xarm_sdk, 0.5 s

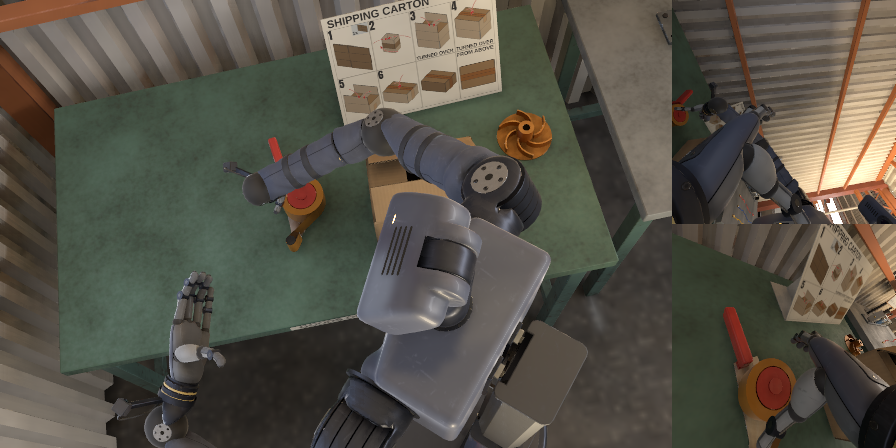R 573 -220 93, 0 0 -100, 0 -100 0, 96, tips 15 -32 111, 21 125 112, 4 125 113, -12 125 109, -30 121 88. L 385 174 533, -42 -72 55, -79 59 16, 96, tips 15 36 106, 21 -130 107, 4 -131 109, -13 -131 105, -31 -125 84. Base. Camera -77 254 1674, 30 -25 -92, -84 -53 -12
right.set_servo_cartesian([573.2, -219.8, 93.3, -179.7, 0.1, 0.2])
right.set_gripper_position(850)
right.move_thumb(15.1, -32.0, 111.2)
right.move_index(20.6, 124.8, 111.6)
right.move_middle(3.7, 125.0, 112.9)
right.move_ring(-12.3, 125.1, 109.4)
right.move_little(-29.7, 121.1, 88.1)
left.set_servo_cartesian([384.5, 173.9, 532.7, 16.2, -55.4, 40.1])
left.set_gripper_position(850)
left.move_thumb(15.1, 36.2, 106.2)
left.move_index(20.9, -129.5, 107.3)
left.move_middle(4.4, -130.7, 108.7)
left.move_ring(-12.7, -130.9, 104.6)
left.move_little(-30.9, -124.7, 83.5)
base.move(0.0, 0.0, 0.0)

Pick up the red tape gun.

right.set_servo_cartesian([575.7, -217.2, 50.8, -179.8, 0.0, 0.3])
right.move_thumb(15.3, -26.0, 115.2)
right.move_index(21.1, 115.0, 118.5)
right.move_middle(3.8, 115.1, 120.9)
right.move_ring(-12.2, 114.7, 117.4)
right.move_little(-28.1, 112.5, 96.9)
left.set_servo_cartesian([384.7, 174.0, 532.6, 16.2, -55.4, 40.1])
left.move_thumb(15.0, 36.1, 106.1)
left.move_index(20.8, -129.4, 107.3)
left.move_middle(4.3, -130.7, 108.6)
left.move_ring(-12.7, -130.9, 104.5)
left.move_little(-31.4, -124.8, 83.3)
base.move(0.2, 0.0, 0.0)
